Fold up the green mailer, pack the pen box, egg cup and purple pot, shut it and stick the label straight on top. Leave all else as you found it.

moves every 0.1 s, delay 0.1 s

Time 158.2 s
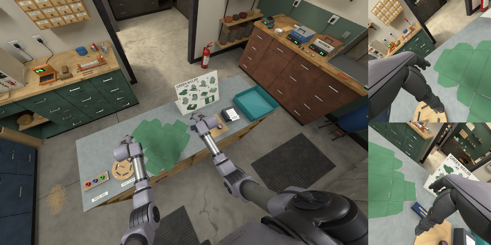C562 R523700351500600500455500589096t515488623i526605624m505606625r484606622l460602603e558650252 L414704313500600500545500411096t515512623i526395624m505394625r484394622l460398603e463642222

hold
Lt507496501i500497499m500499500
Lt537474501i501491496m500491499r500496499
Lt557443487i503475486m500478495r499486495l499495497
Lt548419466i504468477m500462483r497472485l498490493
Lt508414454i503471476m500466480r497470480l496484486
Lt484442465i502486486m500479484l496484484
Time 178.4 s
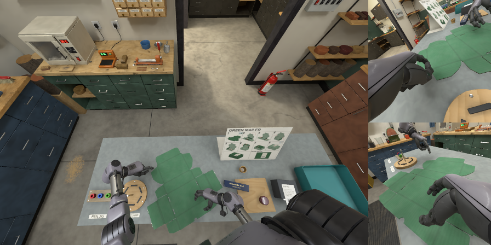C562 R525734228454574451434509575061t515509624i524584625m505587625r489540566l473537560e584636185 L430731274519597488419509442000t533422595i526390621m505460564r489462558l473464554e441646214

R500517500 L492506510510507512500
R501510499m500499500 L493506509509507512500
R502508499 L493507509509506512500
L497511505506504508500
L501515500
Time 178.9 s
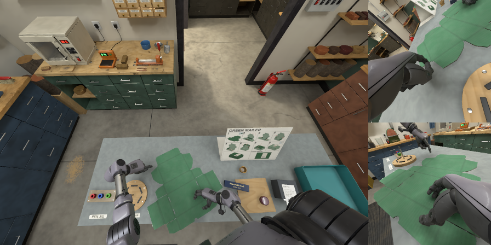C562 R524738229453574452434507575059t515509624i524584625m505582623r489540566l473537560e584639188 L425735279499600503412500452000t533422595i526390621m505460564r489462558l473464554e445647214

Rm500503503 L502516499
Rm500504503 L503515499
L506511497
Rm500505503 L508505495
Rm500506503 L510503492
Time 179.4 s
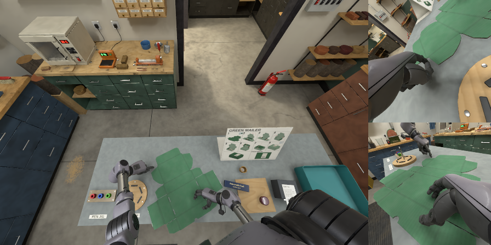C562 R525738229453574452434506575059t515509624i524584625m505582624r489540566l473537560e584638188 L428742278498600503412500452000t533422595i526390621m505460564r489462558l473464554e445646216

L509501492499499499500
R503507498m500506503 L506499493495496495500
Rm500507503 L505499492491493490500
Rm500509503 L504497493490492488500
Rm500510504 L504495492490493487500i500496498
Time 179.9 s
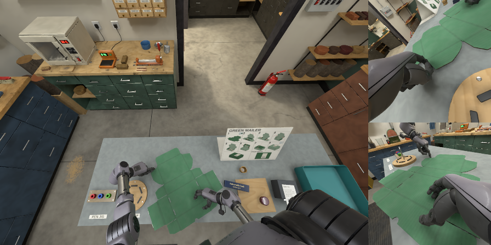C562 R525738229453574452434506575058t515509624i524584625m505580624r489540566l473537560e584638188 L430741275510599494418505443000t533422595i526393623m505460564r489462558l473464554e443646216

Rm500511504 L506493491490493486500i501495498
Rm500512504 L507490490490494486500i501494498
Rm500514503 L508487488489493486500
Rm500515503 L510485486489493486500i501494498
Rm500516503 L511482485491495486500i501494498
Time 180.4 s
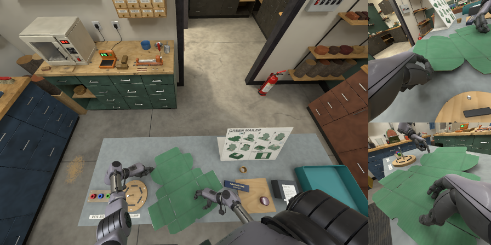C562 R525738229453574452434506575058t515509624i524584625m505580625r489540566l473537560e584638188 L432734270535591480430512429000t533422595i526391622m505460564r489462558l473464554e437643218

Rm500517503 L512480485493498486500i501495498
Rm500517503 L508486489496500491500
Rm500517503
hold
Rm500518503 Li500501500
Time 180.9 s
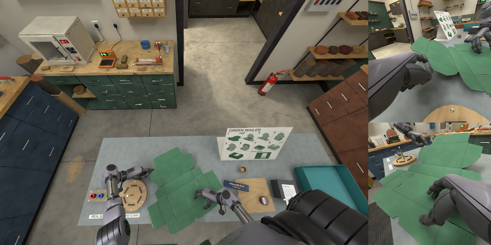C562 R525737229453574452434506575059t515509624i524584625m505582625r489540566l473537560e584638188 L435728266547585476434516427000t533422595i527387620m505460564r489462558l473464554e436645213

L502498499500502500500
Rm500519503 L504487493502505499500i500501501
Rm500519502 L507475485504508499500
L511470479505510500500i500502501
Rm500520502 L514470476505511500500
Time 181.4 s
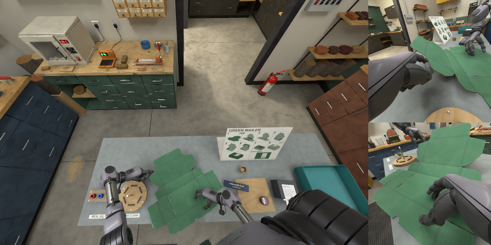C562 R525737228453574452434506575059t515509624i524584625m505583625r489540566l473537560e584638188 L438719261545586476427519434000t533422595i527387621m505460564r489462558l473464554e441650202

L516473473505511499500i500503501
Rm500520502 L518479470506509499500
L522487465506507499500
L525495462506505497500
Rm500520502 L526508465504503494500i500501500
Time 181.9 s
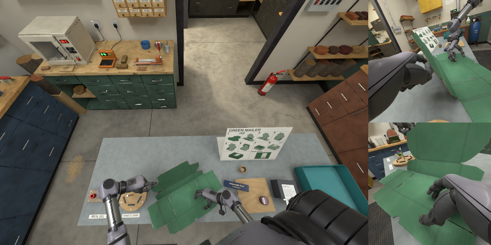C562 R525737228453574452434506575059t515509624i524584625m505583625r489540566l473537560e585638188 L448709245543588479419527448000t533420592i526390621m505460564r489462558l473464554e448653180

L527521467503502493500t500502503
L524528474503501493500
Rm500520502 L518530480503501495500
L514529486
L513527488
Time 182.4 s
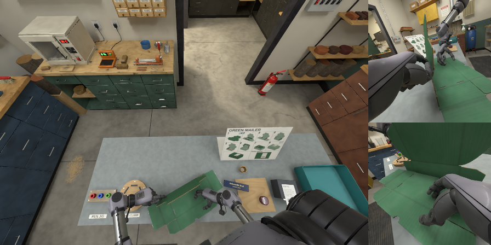C562 R525737228453574452434506575060t515509624i524584625m505584625r489540566l473537560e585638188 L460722231552584483422538451000t533422595i526395623m505460564r489462558l473464554e453653173

L511521491
L510514493
L507507497i501493498
L500501500i501495498
L489492511i501496499
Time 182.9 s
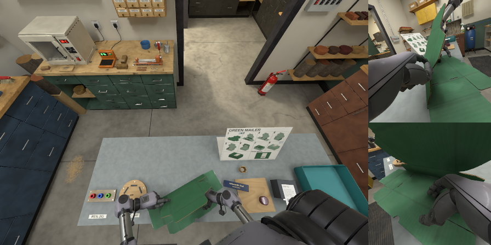C562 R525737228453574452434506575060t515509624i524584625m505584625r489540566l473537560e584638188 L463728228552584483422538451000t533422595i526390621m505460564r489462558l473464554e455654173

L479485521
L468482527
L461483527
L454487527
R500507500 L450490523
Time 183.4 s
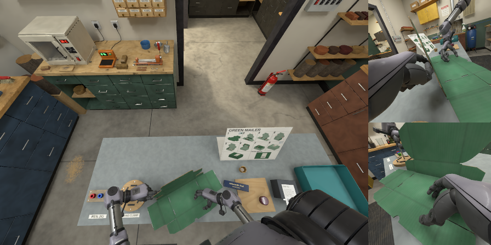C562 R525737228453574452434506575060t515509624i524584625m505584625r489540566l473537560e584638188 L445720241551584482422538451000t533422595i527387620m505460564r489462558l473464554e442652185

R501501500 L450486513505497503500i500503501
R501495500 L454479503510495506500
R500488498m500514501 L472469490511493508500
R501481498499500500500m500495500 L495460482511492508500
R506483489504503505500m500484499 L515457478511492507500
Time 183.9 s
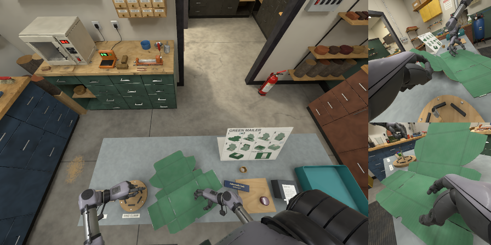C562 R526732228454574451434508575068t515509624i524584625m505601627r489540566l473537560e586635184 L427706242542591500422537449000t533422595i527389621m505460564r489462558l473464554e429647170

R507489481510506510500m500484498 L525456482511491507500
R509495478513508513500m500490498 L537466497509492505500
R509498479514508514500 L547478514507494503500
R512502481515508514500 L553484524506495502500
R512507482515508513500 L549486523505496502500
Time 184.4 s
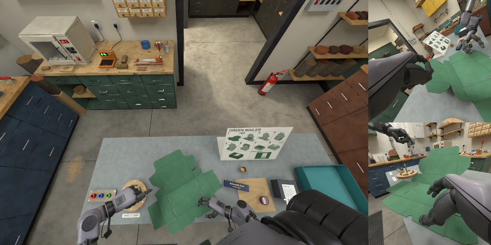C562 R530729217433570476446476581060t515509624i524584625m505585625r489540566l473537560e597630184 L447690244532593519425537445000t533422595i526389621m505460564r489462558l473464554e442645150

R510511486515507512500 L531490516503497502500
R509514490514506511500 L512496507
R506513492511505509500
R503508495506503505500 L499501500
hold
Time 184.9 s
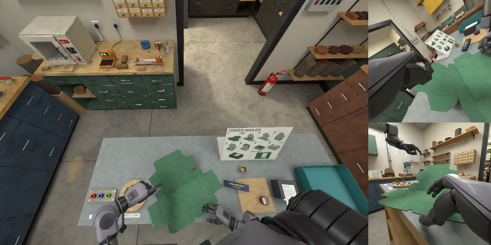C562 R533734213420560499461450577060t515509624i524584625m505585625r489540566l473537560e591641197 L455687248530593522426537444000t533422595i526389621m505460564r489462558l473464554e455649153

hold
hold
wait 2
R500500499 L501501499
L502501499
hold
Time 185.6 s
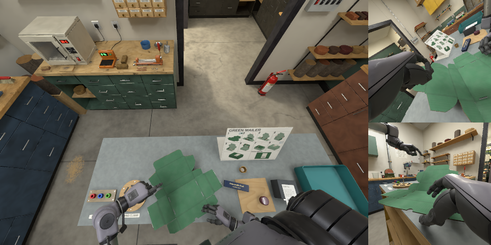C562 R533734212420560498461450577060t515509624i524584625m505585625r489540566l473537560e591641197 L456688248530593522426537444000t533422595i526389621m505460564r489462558l473464554e455649153

hold
hold
L494508513
L489515525
L487517530
L486517529
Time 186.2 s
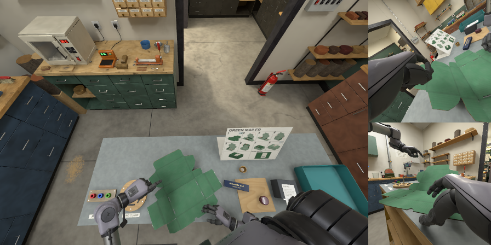C562 R533734213420560498461450577060t515509624i524584625m505585625r489540566l473537560e591641197 L453692255530593522426538444000t533422595i526389621m505460564r489462558l473464554e455652164

L487517529
L487517529
L487517529
L487517529
L488519525
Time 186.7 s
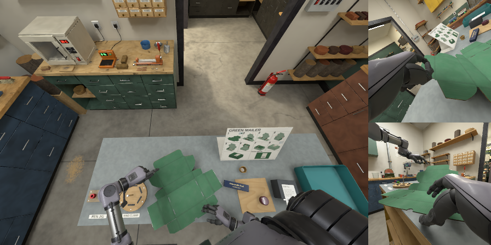C562 R533734212420560498461450577060t515509624i524584625m505585625r489540566l473537560e591641196 L446702271530593522426538444000t533422595i526389621m505460564r489462558l473464554e451654183

L490520520
L490523518
L490525518501499501500
L491526517
L493524514
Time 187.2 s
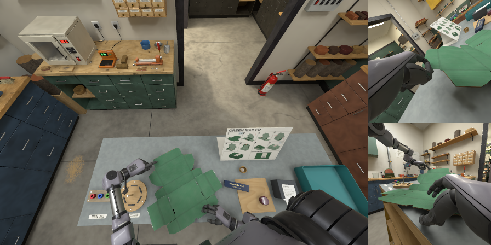C562 R533734213420560498461450577060t515509624i524584625m505585625r489540566l473537560e591641197 L440714282530593523427538444000t533422595i526389621m505460564r489462558l473464554e447652199

L494521511
L496517508
L498510504
L499503501
hold
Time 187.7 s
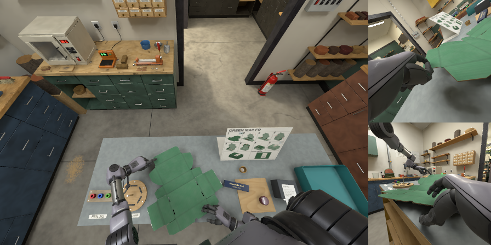C562 R533734212420560498461450577060t515509624i524584625m505585625r489540566l473537560e591641197 L438723287530593523427538444000t533422595i526389621m505460564r489462558l473464554e443649207

hold
hold
R495501512
R489501523
R487500527
R489500524 L501498499
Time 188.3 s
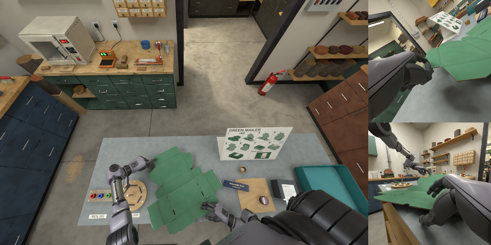C562 R530735219420560498461450577060t515509624i524584625m505585625r489540566l473537560e591642198 L438723287529593523426537444000t533422595i526389621m505460564r489462558l473464554e443649207

R494500514 L504486493
R499500504 L507472486
L511465478
L516463474500501500500
L525472470499503501500
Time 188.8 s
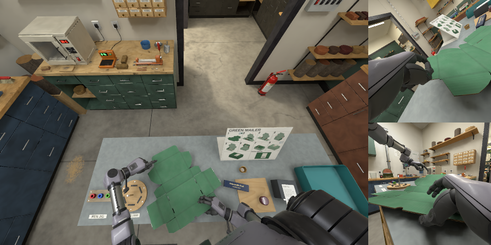C562 R528735224420560498461450577060t515509624i524584625m505585625r489540566l473537560e591642199 L441711280529593523426537444000t533422595i526389621m505460564r489462558l473464554e450653190

L535482465497506502500
L539498463497506502500
L537511462498504502500
L533521461498503502500
L532525461499503502500
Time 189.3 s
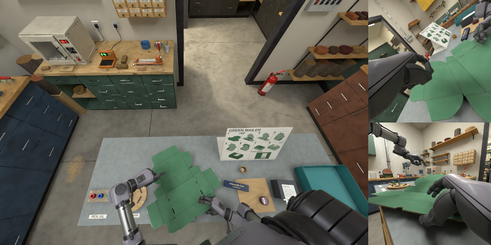C562 R528735224420560498461450577060t515509624i524584625m505585625r489540566l473537560e591642199 L459708260526595518420532448000t533422595i526389621m505460564r489462558l473464554e469654174

L532527463499502501500
L531527462499502501500
L531527462499502501500
L530526464499502502500
L530528464499502502500
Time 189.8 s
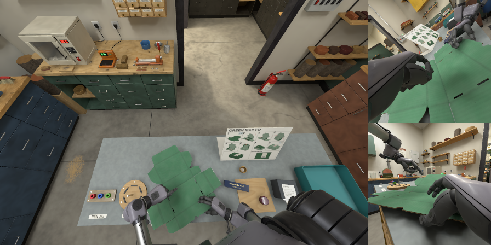C562 R528735224420560498461450577060t515509624i524584625m505585625r489540566l473537560e591642199 L476723239524596515418528451000t533422595i526389621m505460564r489462558l473464554e484649161

L529530466499501501500
L523539473499501501500
L517544484
L507534495
L502522498
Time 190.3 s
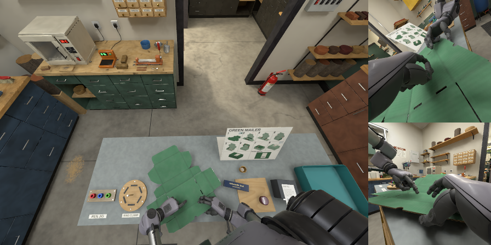C562 R528735224420560498461450577061t515509624i524584625m505585625r489540566l473537560e591642199 L489743225523596513416526452000t533422595i527389621m505460564r489462558l473464554e486648161

L500514499
R500499501500499500500t501503500 L500511499i500504502
R500499500501498499500t502505500
R500499500501497499500 L501505499i499506503
R500495501500496499500t503507500 Li499509504
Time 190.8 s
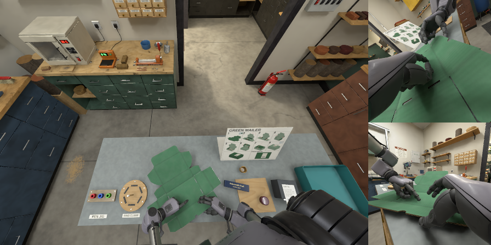C562 R528735224421561497458450576064t513506624i524584625m505585625r489540566l473537560e591642199 L488747225525596514417529452000t533422595i527382618m505460564r489462558l473464554e483650163

R500490503500497500500t503507501 Li499511504
R499489505500498500500t503508501 Li499512504
R498489506499497499500t503509500
R497491507496497498500t503509500
R497493507493498496500t503509500 Li499512505
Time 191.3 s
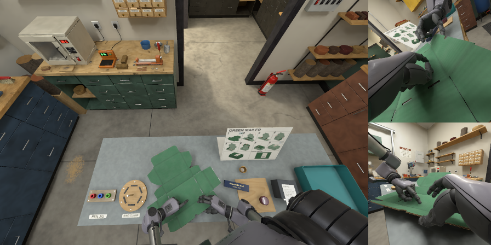C562 R527730225422562491453451573062t515507624i524584625m505585625r489540566l473537560e595638195 L489747225525596514417529452000t533422595i527383618m505460564r489462558l473464554e483650163

R496495509491498494500t502509500 Li499513505
R495496509489498493500 Li499514506
R494497510488498492500 Li498515506
R495498510488498491500
R495500511487498490500 Li498516506
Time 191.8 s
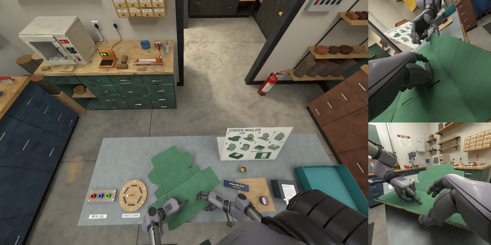C562 R525729229430567475445472579060t516509625i524584625m505585625r489540566l473537560e595635189 L489747225525596514417529452000t533422595i527384618m505460564r489462558l473464554e483650163

R495502510487498489500t500508500 Li498517506
R495505505487497488500 Li498518507
R495508501488496488500t499508499 Li498519507
R496512501488495487500t498507499 Li498521507
R497514503489495487500 Li498522507
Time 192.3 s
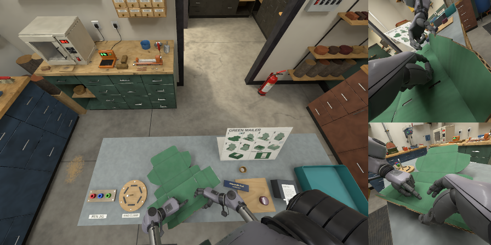C562 R524731231447571455438503578058t516511624i524584625m505585625r489540566l473537560e585637186 L489747225526596515417529452000t533422595i527385619m505460564r489462558l473464554e483650163

R498513504491495488500t498505500 Li498522507
R497511504493495490500 Li498523507
R497510504495496493500
R497510503t497507500 L498505497i498523506
L499499497
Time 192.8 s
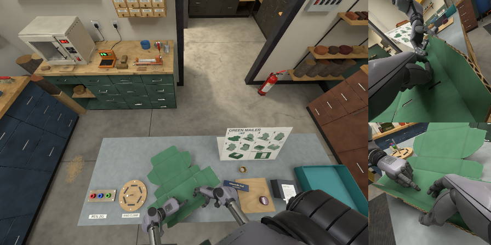C562 R523736232462572441435525572058t516509624i524584625m505582624r489540566l473537560e578640189 L489747225526595515417530452000t533422595i527386620m505460564r489462558l473464554e483650163

Rm500504502 L499492497i498524506
R502507499499499498500t497506501m500506503 L498486498i498523505
Rt497505501 L495481499498500503500i498518503
Rm500507503 L486472497496498501500i499507500
Rt498504500m500509503 L477465494493494500500i501486497
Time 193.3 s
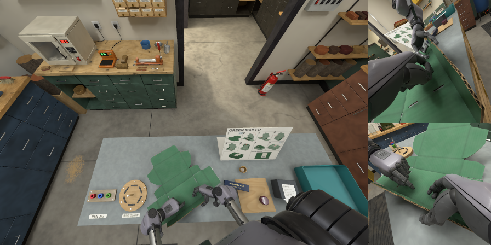C562 R523736232462572442435524572056t514511625i524584625m505580624r489540566l473537560e577640189 L487739224523597512417526451000t533422595i524412626m505460564r489462558l473464554e487647157

Rm500510503 L471467492488488499500i502480496
Rt499503500m500511503 L470470492482482498500i502483497
L471476493480480497500i501491497
Rt499502500m500512503 L474480495480479496500
Rt499501500m500513503 L474484498480479496500i500498499
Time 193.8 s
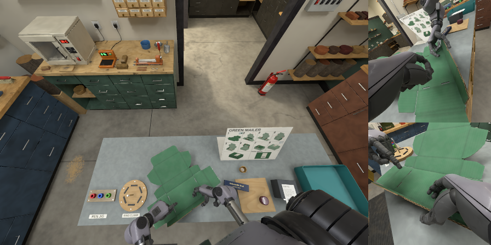C562 R523736232462572442435524572055t514511625i524584625m505580624r489540566l473537560e578640189 L472724219526596491435510424000t533422595i526391622m505460564r489462558l473464554e481645147

Rm500514503 L474488501480480495500
Rm500515503 L474491504481479494500
Rt500501500m500516503 L475493505481479494500
Rm500517503 L476495506481479494500
Rm500518503 L476497508481478494500
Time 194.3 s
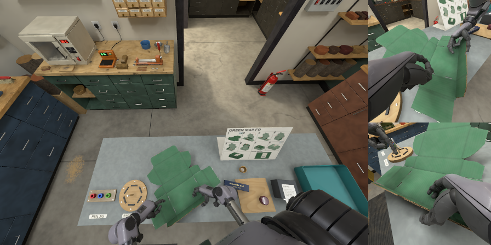C562 R523736232462572442435524572057t515510625i524584625m505580624r489540566l473537560e578640189 L459718219543585470469483406000t533422595i526390621m505460564r489462558l473464554e467647148

Rm500519503 L476497508481479493500
L476497507481479493500
Rm500520503 L475497507481479494500
Rm500521503 L477498506483480494500
Rt500501500m500522503 L486499504490487496500
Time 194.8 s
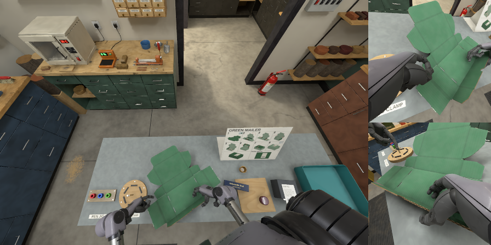C562 R523736232462572442435524572057t515510625i524584625m505581625r489540566l473537560e578640189 L446715223566566465503451413000t533422595i526390621m505460564r489462558l473464554e453648153

Rm500523502 L495499502
hold
Rt499501500m500524502
hold
Rm500525502
Lt500502503i500499500m500500501
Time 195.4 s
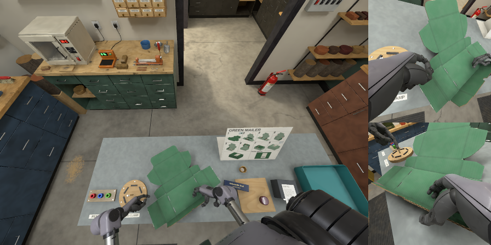C562 R523736232462572442435524572058t515509624i524584625m505581625r489540566l473537560e578640189 L444715224571562467508446416000t533422595i526390621m505460564r489462558l473464554e451648153

Rm500526501 Lt499520520i501493496m500498514r500501506l500501501
Lt494560533i502485490m500479540r500496529l501502515
Rm500527501 Lt486594517i502484488m500440547r498464552l497481544
Lt484591491m500417526r493415540l487436544
Lt489555482i501492492m500431500r493415513l482414511
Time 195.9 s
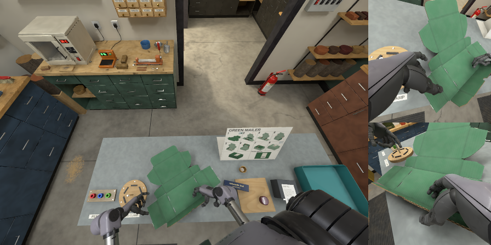C562 R523736232462572442435524572058t515509624i524584625m505582625r489540566l473537560e578640189 L444715224571562467508446416096t521512622i528373609m505404616r487425614l470442602e452648153

Rm500527501 Lt495525485
Lm500487493r498482491
Rm500528500 Lt499503496r499492494l498493492
Ll499496494
Rt500501500m500507502 L502504507499499502500l499496495
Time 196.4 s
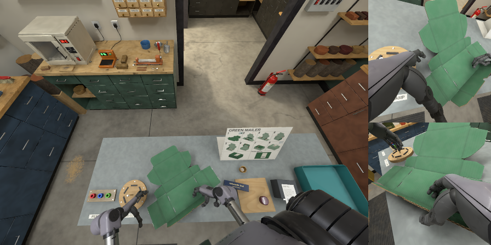C562 R523736232462572442435524572059t515509624i524584625m505582624r489540566l473537560e578640189 L444715224571562467508446416096t515537607i529368604m505367605r481368602l456378586e452648153

R498509502t501510500i500495500m500497501r500500499l500500499 L506511520497496505500
R498509503t502524497i499489499m500490499r500500497l500500498 L507514529497496506500
R499508502t502537492i499483498m500486497l500500497 L503514528497500506500
R499507500t502536489i499484497m500486496r500500497 L500510524498502505500
R497506501t500522493i499489498m500491498r500500497l500500498 L498504519
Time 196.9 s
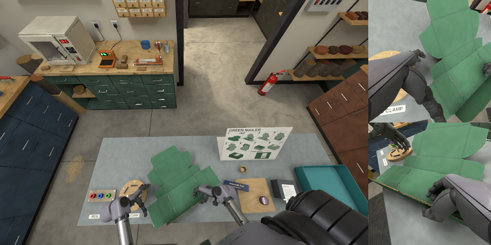C562 R523738233463573442435525572012t518539619i522567623m505566621r489540563l473537557e576641190 L446721236566567465515443419096t515537607i529368604m505367605r481367601l455375582e461653169

Rt500509498i499492499m500492500r500500497l500500498 L499501514500500500500
Rt497473507i501511503m500511505r500500503l500500503 L503499512500500498500
Rt496467506i501515502m500516505 L509497504501499495500
Rt496468504i501512502m500518505r500499506 L513494492503497492500
Rt498482500m500520505r500499502 L509496489502497494500
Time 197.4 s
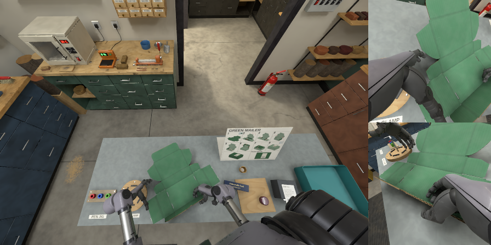C562 R522738234463572442435525572044t515511625i523575625m505565622r489540566l473537559e576642190 L450720239571563467513443419096t515537607i529368604m505367605r481367601l455375582e461654170

Rm500521505
Rt499500500m500522505
R499500500500500500500t500505500m500523505
Rt500508500m500524505
Rt501509500m500520503
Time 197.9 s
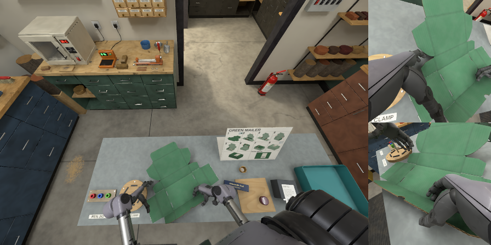C562 R522736234463573442436524572054t514507624i523576626m505575625r489540566l473537559e577641190 L450720238572562469513444418096t515537607i529368604m505367605r481367601l455375582e461653169

R499504499t501509500
Rt501509500m500517503
Rt501509500
Rt500509500
Rt500509499
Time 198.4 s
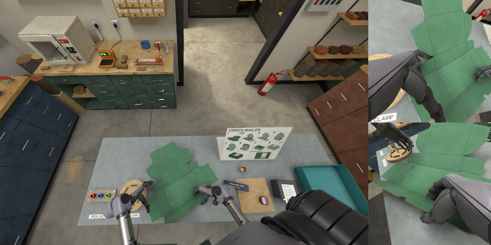C562 R523736234463573442436525572047t515515625i523576626m505577625r489540566l473537559e577641190 L450720238572562469513444418096t515537607i529368604m505367605r481367601l455375582e461653169

Rt500509499m500515503
hold
Rt500507500
Rm500514503
hold
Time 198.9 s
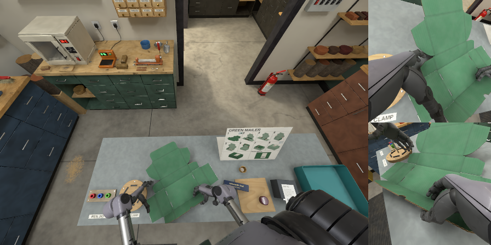C562 R523736234463573442436525572043t516519624i523576626m505577625r489540566l473537559e577641189 L450720238572562469513444418096t515537607i529368604m505367605r481367601l455375582e461653169

Rt499506500m500513504
hold
Rm500513503
Rt498504500m500513503
hold
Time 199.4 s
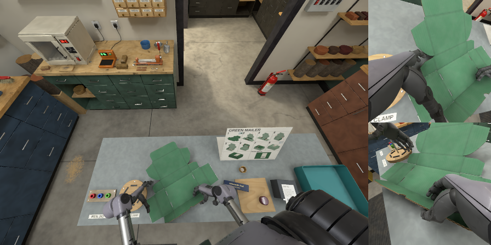C562 R523736234463573442436524573041t516520625i523576626m505576626r489540566l473537559e577641189 L450720238572562469513444418096t515537607i529368604m505367605r481367601l455375582e461653169

Rt498503499m500513502 L500499500501502501500
Rt499499500i500503500m500517502 L504496497506510503500
Rt499494500i501507500m500522501 L508494493511519506500
Rt499491499i501508499m500526500 L510496491514522507500
Rt499491499m500527500 L511498491514523507500
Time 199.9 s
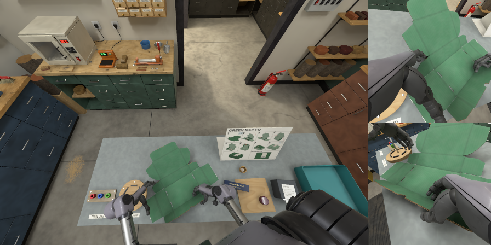C562 R523736234463573442436525572051t514514624i524582626m505577625r489540566l473537559e577641189 L453718235559572463496456410096t515537607i529368604m505367605r481367601l455375582e466653167

Rt500493499i500502500m500527500 L511500491514523508500
Rm500527500 L511502492514523508500
Rt501499500m500527500 L511504491513523507500
Rt501501501m500527501 L510506490513523507500
Rt501502501 L510508490514523508500
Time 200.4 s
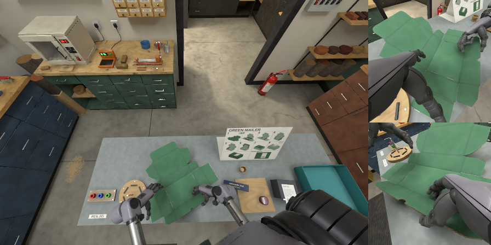C562 R522736234463572442435524572061t514507624i524584626m505582624r489540566l473537559e577641190 L458720230531588464460478411096t515537607i529368604m505367605r481367601l455375582e476651164

Rm500527501 L510510490514523508500
Rt500502500 L511513490514524508500
Rt500502500m500528501 L510515490514524508500
L510517489514523507500
Rt500502500 L509519489513523507500
